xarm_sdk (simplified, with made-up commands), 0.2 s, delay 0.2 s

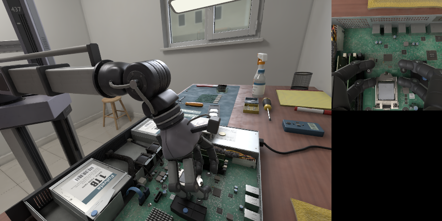R 687 685 780, 31 32 -89, 71 -70 -1, 39, tips 19 -27 131, 18 28 131, -18 28 131, -18 -28 130. Camera 894 562 1048, -90 23 -37, 28 96 -9
arm.set_servo_cartesian([687.0, 685.1, 780.5, -179.6, -26.7, 45.3])
arm.set_gripper_position(266)
arm.move_thumb(18.6, -27.4, 131.0)
arm.move_index(18.4, 28.0, 130.9)
arm.move_middle(-18.4, 28.0, 130.8)
arm.move_ring(-18.4, -27.7, 130.2)

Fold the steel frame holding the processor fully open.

arm.set_servo_cartesian([687.0, 686.1, 780.6, -180.1, -26.8, 45.3])
arm.set_gripper_position(195)
arm.move_thumb(18.7, -24.2, 130.0)
arm.move_index(18.4, 22.5, 129.9)
arm.move_middle(-18.4, 22.2, 129.9)
arm.move_ring(-18.4, -24.8, 130.2)
